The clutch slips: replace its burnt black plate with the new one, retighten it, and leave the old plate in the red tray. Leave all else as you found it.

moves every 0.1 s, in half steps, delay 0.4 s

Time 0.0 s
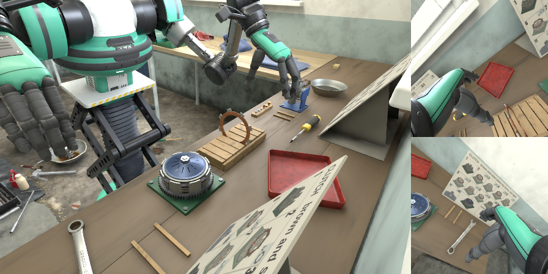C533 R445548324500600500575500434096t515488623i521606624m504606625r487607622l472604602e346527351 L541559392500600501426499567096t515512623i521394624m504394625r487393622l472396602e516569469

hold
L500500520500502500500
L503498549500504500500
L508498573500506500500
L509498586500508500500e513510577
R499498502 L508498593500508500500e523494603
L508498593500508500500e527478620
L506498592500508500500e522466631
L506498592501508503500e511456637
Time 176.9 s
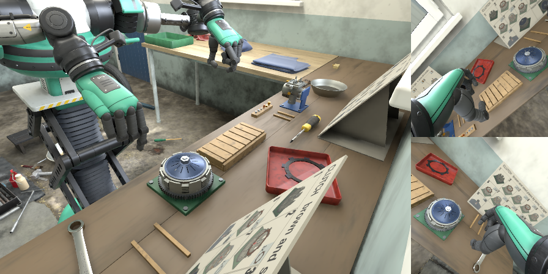C533 R462567346501600499585499447026t515518624i515575625m507544574r490541566l479540559e360525311 L513556416500600500438500579026t516482606i516425607m506457574r490459566l478461559e491530501

hold
hold
hold
hold
R507504494
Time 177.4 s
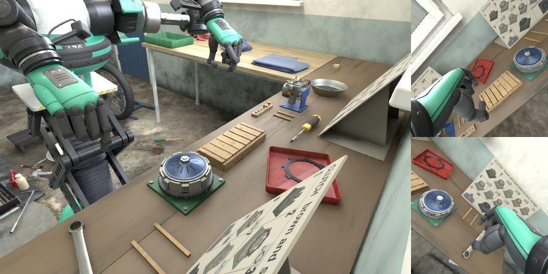C533 R451563339500600500585500448026t515518624i515575625m507544574r490541566l479540559e344524311 L514556416500600500438500579026t516482606i516425607m506457574r490459566l478461559e491530501

R504502495
R504502495
hold
hold
hold
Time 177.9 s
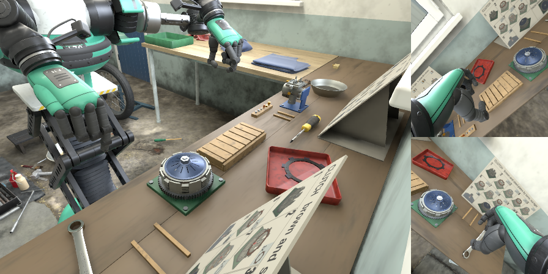C533 R451562339500600500585500448026t515518624i515575625m507544574r490541566l479540559e344523311 L514556416500600500438500579026t516482606i516425607m506457574r490459566l478461559e491530501

hold
hold
hold
hold
hold
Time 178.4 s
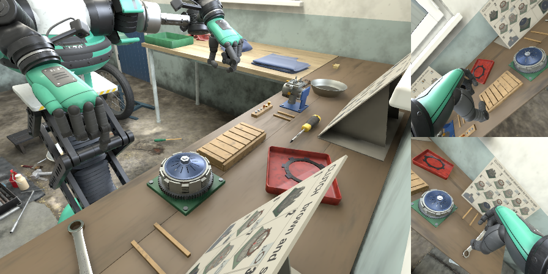C533 R451562339500600500585500448026t515518624i515575625m507544574r490541566l479540559e343523311 L514556416500600500438500579026t516482606i516425607m506457574r490459566l478461559e491530501

hold
hold
hold
hold
hold
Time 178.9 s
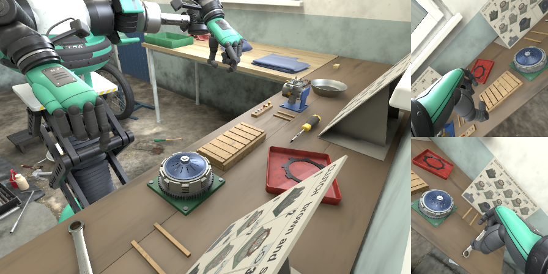C533 R451562339500600500585500448026t515518624i515575625m507544574r490541566l479540559e343523311 L514556416500600500438500579026t516482606i516425607m506457574r490459566l478461559e491530501

hold
hold
hold
hold
hold
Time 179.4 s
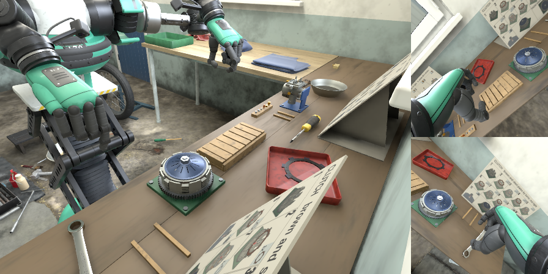C533 R451562339500600500585500448026t515518624i515575625m507544574r490541566l479540559e343523311 L514556416500600500438500579026t516482606i516425607m506457574r490459566l478461559e491530501

done
